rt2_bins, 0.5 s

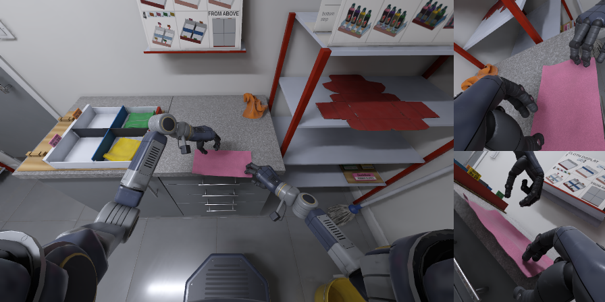R 465 -105 -4, 50 46 -73, 55 49 68, 42, tips 15 21 124, 24 73 125, 6 83 125, -10 40 66, -22 39 60. L 545 68 86, 6 -12 -99, -46 88 -13, 30, tips 15 -24 125, 24 -69 126, 7 -69 125, -10 -40 66, -21 -39 59. Base. Head 0 52. Camera 108 0 636, 61 0 -79, 0 -100 0

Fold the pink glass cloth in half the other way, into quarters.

0 131 132 135 128 128 128 202 128 138 128 128 118 128 128 117 128 128 128 128 128 128 128 128 128 128 128 128 128 175 128 128 128 128 128 128 128 128 128 128 128 128 128 128 128 128 128 128 128 128
